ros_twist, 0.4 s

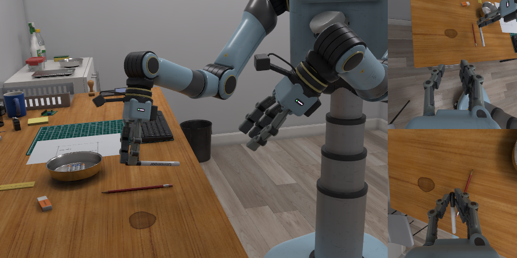R 677 -300 87, 37 7 -93, -48 -84 -25, 11. L 664 14 189, 21 -64 -74, -79 -56 26, 36. Camera 1383 397 463, -77 -56 -30, -57 82 -5

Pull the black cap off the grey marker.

right_twist: {linear: {x: 0.099, y: 0.184, z: 0.099}, angular: {x: 0.17, y: -0.37, z: -0.17}}
right_gripper: {position: 0.000}
left_twist: {linear: {x: 0.029, y: -0.049, z: -0.016}, angular: {x: -0.06, y: 0.11, z: 0.00}}
left_gripper: {position: 0.036}
